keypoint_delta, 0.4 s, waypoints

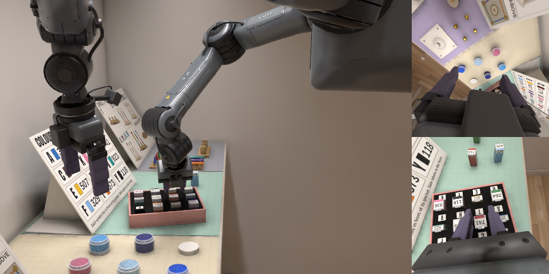R -99 455 1241, -8 76 65, 98 -4 17, 35. L -226 268 792, 1 98 20, -69 -14 72, 94. Base. Camera 533, 0 24 97, 100 1 0

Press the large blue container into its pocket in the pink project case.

R531479659502511486512513481 L500500500 B500500500
